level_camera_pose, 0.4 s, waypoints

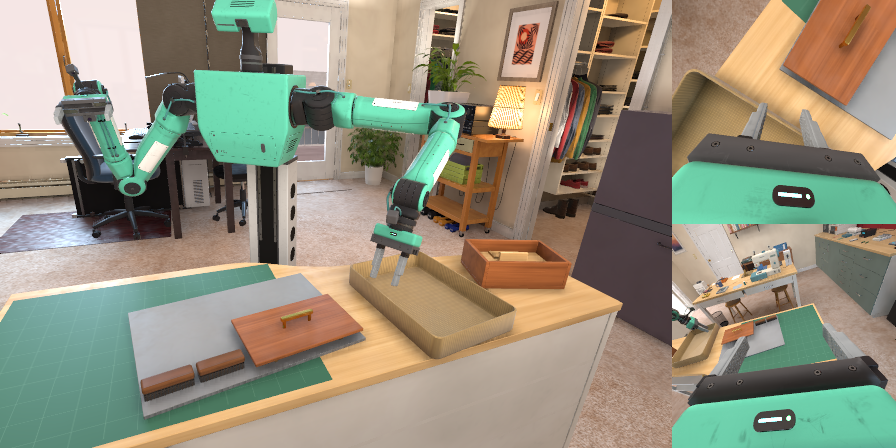R -701 139 1106, 38 28 -88, -92 8 -37, 110. L 139 449 824, -25 92 -32, -79 0 61, 49. Base. Camera 1293, 2 36 93, 100 -5 0
R325535526538528412408508463110 L535612456475592468421500561049 B500500500

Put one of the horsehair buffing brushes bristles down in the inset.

L502616436470591473433500574049
